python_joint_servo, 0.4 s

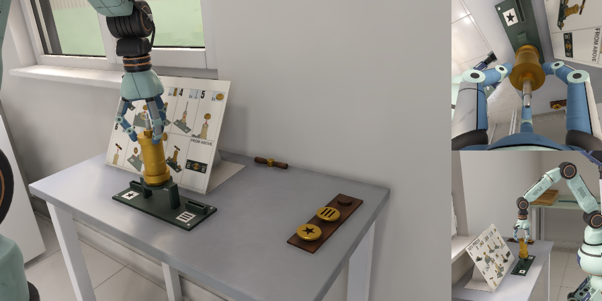R joints -14 17 105 -2 50 74, 438 113 190, -1 0 -100, 53 -85 -1, 53, tips 0 -34 146, 30 18 146, -30 17 146. Torso joints 269. Base. Camera -165 -443 470, 79 47 -39, 48 -88 -8
arm.servo_j([-0.248, 0.300, 1.840, -0.040, 0.869, 1.285])
arm.gripper.move(0.053)
arm.move_thumb(0.000, -0.034, 0.146)
arm.move_index(0.030, 0.018, 0.146)
arm.move_middle(-0.030, 0.017, 0.146)
torso.move(0.269)
base.move(0.000, 0.000, 0.000)

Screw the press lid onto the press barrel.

arm.servo_j([-0.252, 0.304, 1.836, -0.048, 0.866, 2.130])
arm.gripper.move(0.038)
arm.move_thumb(0.000, -0.011, 0.138)
arm.move_index(0.004, 0.002, 0.134)
arm.move_middle(-0.003, 0.002, 0.135)
